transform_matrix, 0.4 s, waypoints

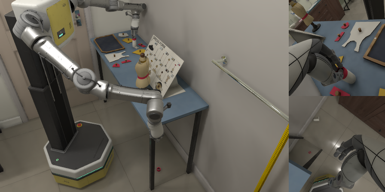R 720 -285 931, -42 61 -67, 46 -49 -74, 59, tips 13 14 134, 26 88 136, 7 89 135, -11 43 71. L 291 766 907, -1 0 -100, -20 98 0, 10, tips 16 -37 134, 25 -63 135, 7 -63 135, -11 -43 71. Base. Camera 921 -1170 1916, -21 74 -64, 97 26 -1
right matrix: 0.779 0.462 -0.423 0.720 0.623 -0.493 0.607 -0.285 0.072 -0.737 -0.672 0.931; gripper: 0.059; thumb: 0.013 0.014 0.134; index: 0.026 0.088 0.136; middle: 0.007 0.089 0.135; ring: -0.011 0.043 0.071
left matrix: -0.979 -0.202 -0.009 0.291 -0.202 0.979 0.002 0.766 0.009 0.004 -1.000 0.907; gripper: 0.010; thumb: 0.016 -0.037 0.134; index: 0.025 -0.063 0.135; middle: 0.007 -0.063 0.135; ring: -0.011 -0.043 0.071
base: 0.000 0.000 0.000

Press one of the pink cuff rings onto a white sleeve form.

right matrix: 0.779 0.462 -0.423 0.720 0.623 -0.492 0.609 -0.286 0.073 -0.738 -0.671 0.930; gripper: 0.060; thumb: 0.012 0.014 0.134; middle: 0.007 0.090 0.136
left matrix: -0.980 -0.200 0.005 0.293 -0.200 0.980 0.001 0.766 -0.005 0.000 -1.000 0.906; gripper: 0.012; thumb: 0.016 -0.037 0.135; index: 0.026 -0.064 0.136; middle: 0.007 -0.065 0.136; ring: -0.011 -0.044 0.071
